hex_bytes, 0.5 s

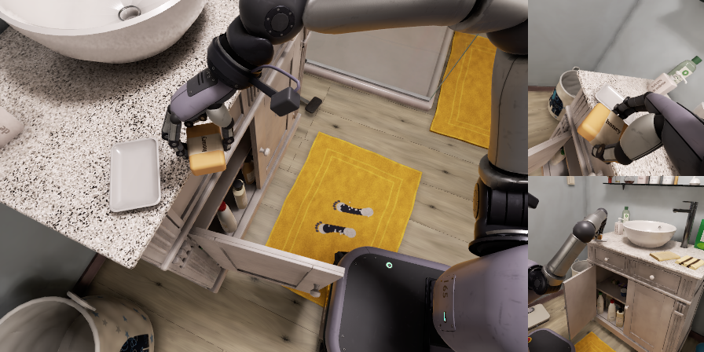R -93 373 215, -3 98 -22, -98 -6 -16, 42, tips 13 9 104, 20 64 105, 5 65 105, -8 36 47. Camera 881, -2 91 41, 100 2 0

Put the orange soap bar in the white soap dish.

72C94D806800800800A83800800800800800800800800800800800800
